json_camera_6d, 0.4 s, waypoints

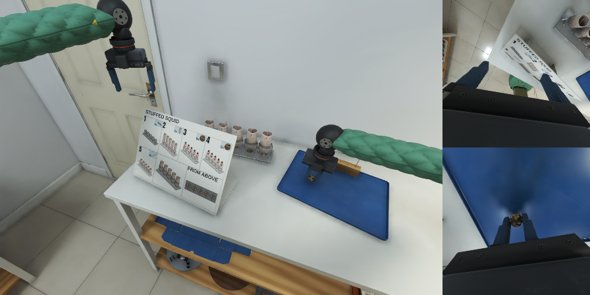R 374 122 799, 1 75 66, 84 35 -41, 25. L -298 -209 677, 0 78 63, 100 0 0, 110. Base. Camera 641, 0 -77 -63
{"right": {"position": [0.374, 0.122, 0.799], "rotation": [0.536, -0.561, 0.631, 0.844, 0.346, -0.409], "gripper": 0.025}, "left": {"position": [-0.298, -0.209, 0.677], "rotation": [0.001, -0.631, 0.775, 1.000, 0.001, 0.000], "gripper": 0.110}, "base": [0.000, 0.000, 0.000]}

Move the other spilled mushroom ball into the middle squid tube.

{"right": {"position": [0.374, 0.121, 0.802], "rotation": [0.506, -0.745, 0.435, 0.849, 0.342, -0.402], "gripper": 0.024}, "left": {"position": [-0.298, -0.209, 0.676], "rotation": [0.001, -0.632, 0.775, 1.000, 0.001, 0.000], "gripper": 0.110}, "base": [0.000, 0.000, 0.000]}
